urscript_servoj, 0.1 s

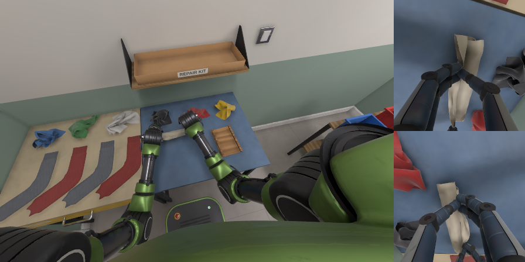R joints -20 9 100 -15 -68 -159, 571 -69 847, 6 0 -100, -100 0 -6, 0, tips 0 -6 146, 12 2 148, -12 4 147. L joints -17 1 104 -19 -56 -156, 566 111 828, 20 0 -98, 98 5 20, 0, tips 0 6 146, 12 -5 148, -12 -4 148. Torso joints 613. Base. Camera 100 -16 1604, 51 -12 -85, -23 -97 0
servoj([-0.3562, 0.1601, 1.7424, -0.2568, -1.1897, -2.7813]) # right
rq_move(255) # right
set_thumb([0.000, -0.006, 0.146]) # right
set_index([0.012, 0.002, 0.148]) # right
set_middle([-0.012, 0.004, 0.147]) # right
servoj([-0.3007, 0.0225, 1.8088, -0.3278, -0.9817, -2.7239]) # left
rq_move(255) # left
set_thumb([0.000, 0.006, 0.146]) # left
set_index([0.012, -0.005, 0.148]) # left
set_middle([-0.012, -0.004, 0.148]) # left
set_torso([0.613])
set_base([0.000, 0.000, 0.0000])

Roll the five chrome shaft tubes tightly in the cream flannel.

servoj([-0.3544, 0.1653, 1.7396, -0.2554, -1.1914, -2.7836]) # right
rq_move(254) # right
set_thumb([0.000, 0.013, 0.136]) # right
set_index([0.012, -0.012, 0.140]) # right
set_middle([-0.012, -0.010, 0.140]) # right
servoj([-0.3000, 0.0178, 1.8125, -0.3293, -0.9731, -2.7212]) # left
set_thumb([0.000, -0.008, 0.139]) # left
set_index([0.012, 0.008, 0.142]) # left
set_middle([-0.012, 0.009, 0.142]) # left
set_base([0.000, 0.000, -0.0001])
